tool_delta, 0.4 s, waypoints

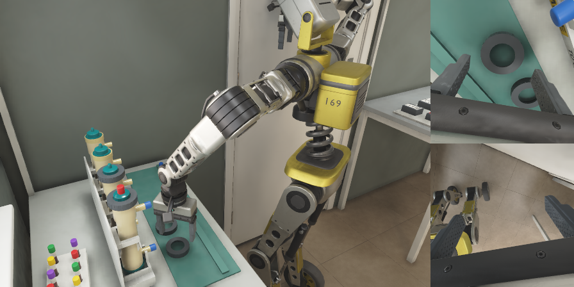R 300 277 1405, 2 100 7, 47 -7 88, 110. L -106 674 692, 0 100 0, -95 0 30, 84. Base. Camera 1503, 0 48 88, 100 -1 0

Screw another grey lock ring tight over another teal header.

R500500500 L502501548500501499500 B500500500
